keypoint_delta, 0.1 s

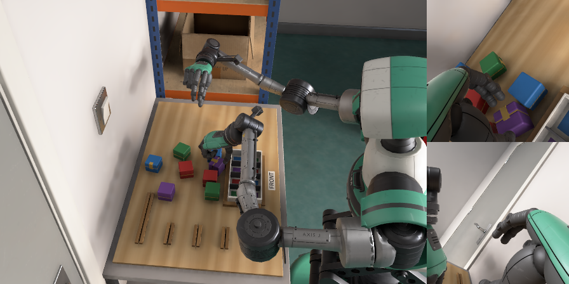R -38 775 984, -17 62 -76, -13 -78 -61, 60, tips 15 9 124, 24 84 125, 6 84 126, -10 40 66, -22 39 60. L 19 944 904, -1 100 0, 87 1 -50, 43, tips 15 -17 124, 24 -76 125, 7 -75 125, -10 -41 66, -21 -39 60. Base. Camera 1016, 1 70 72, 100 -1 0

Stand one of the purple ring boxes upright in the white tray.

R500500500500504503499497497t500500500i500500500m500500500r500500500l500500500 L500517500493501504506501496t500496500i500505500m500505500r500500500l500500500
